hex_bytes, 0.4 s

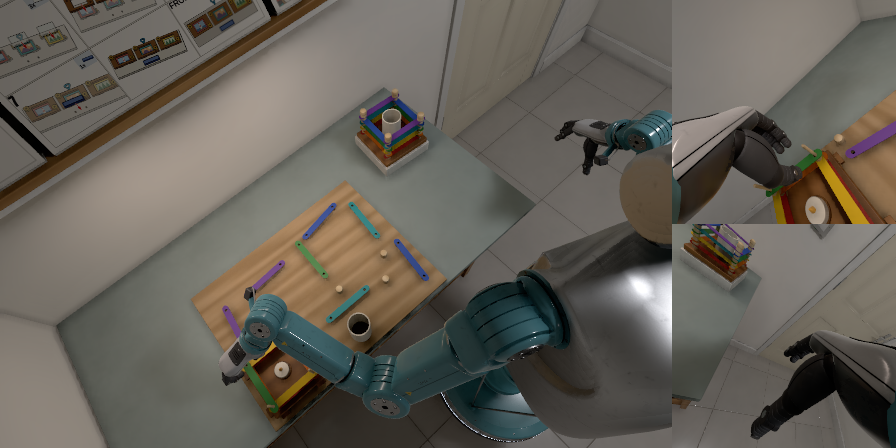R 514 901 610, 0 100 0, -31 0 95, 96, tips 15 -12 123, 21 106 124, 4 106 125. L -318 922 105, -4 100 -3, 76 5 64, 32, tips 15 -23 125, 21 -70 125, 4 -71 125. Base. Camera 1070, -11 89 44, 99 12 0

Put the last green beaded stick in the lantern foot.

800800800800800800000800800800800800800800800800B72AD07BC7EA805820A9D800800800800800800800800800800800800
